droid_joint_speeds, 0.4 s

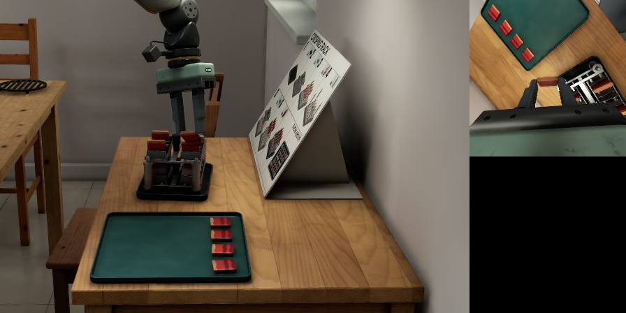R joints 7 37 26 96 -40 56 -14, 596 48 160, 10 -29 -95, -79 56 -25, 37. Torso joints 582. Base. Camera 600 -1338 564, 6 95 -31, 100 -5 2

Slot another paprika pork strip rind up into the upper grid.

[-0.52, 0.34, 0.00, -0.56, -0.12, 0.76, -0.26, 0.68, 0.000, 0.000, 0.000, 0.000]
